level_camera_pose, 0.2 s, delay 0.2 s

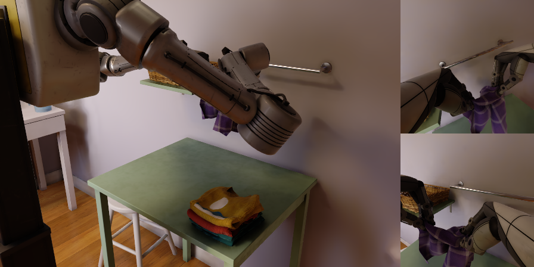R 120 293 1169, -39 83 41, 51 -18 84, 0, tips 16 38 135, 26 53 135, 4 53 136, -11 51 131. L 28 269 1208, 39 92 -3, -63 24 -74, 0, tips 18 -45 135, 26 -56 136, 6 -54 137, -11 -51 131. Base. Camera 662, 0 36 93, 100 0 0
R530573542461583541551482584000t500500500i500500500m500500500r500500500 L507567552539592497437524426000t500500500i500500500m500500500r500500500 B500500500

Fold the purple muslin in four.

R530573542461583540550482585000t504532486i494483492m502489495 Lt504468485i494520491m499512494
